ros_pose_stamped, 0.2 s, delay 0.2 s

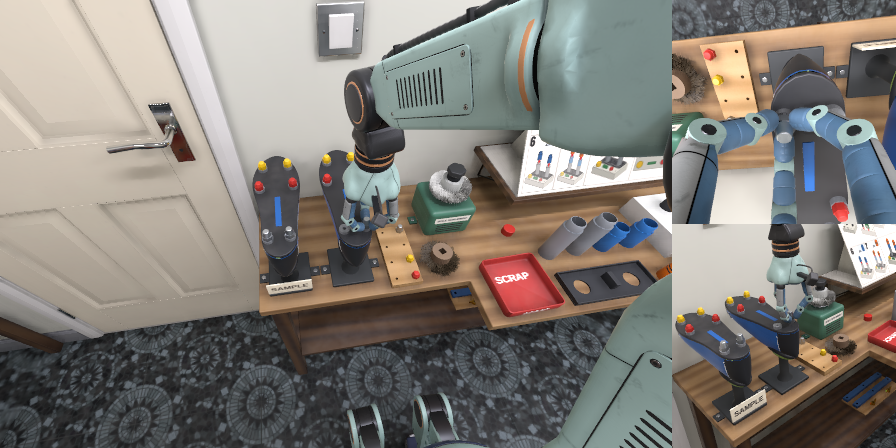R 396 84 199, 0 -1 -100, 59 81 -1, 11, tips 0 -14 146, 12 6 146, -12 7 146. Base. Head -9 52. Camera 55 198 647, 61 -10 -79, -16 -99 0
pose: {position: {x: 0.3964, y: 0.0840, z: 0.1994}, orientation: {x: 0.308, y: 0.951, z: -0.004, w: 0.002}}
gripper: {position: 0.0114}
thumb: {thumb_x: 0.0000, thumb_y: -0.0136, thumb_z: 0.1455}
index: {index_x: 0.0124, index_y: 0.0063, index_z: 0.1463}
middle: {middle_x: -0.0117, middle_y: 0.0070, middle_z: 0.1458}
base: {forward: 0.0000, left: 0.0000, turn_left: 0.000}
head: {pan: -0.160, tilt: 0.908}

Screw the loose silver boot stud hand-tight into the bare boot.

pose: {position: {x: 0.3965, y: 0.0840, z: 0.2004}, orientation: {x: 0.707, y: 0.708, z: -0.003, w: 0.004}}
gripper: {position: 0.0000}
thumb: {thumb_x: 0.0000, thumb_y: 0.0009, thumb_z: 0.1381}
index: {index_x: -0.0092, index_y: -0.0046, index_z: 0.1329}
middle: {middle_x: 0.0071, middle_y: -0.0046, middle_z: 0.1334}
base: {forward: 0.0001, left: -0.0001, turn_left: 0.000}
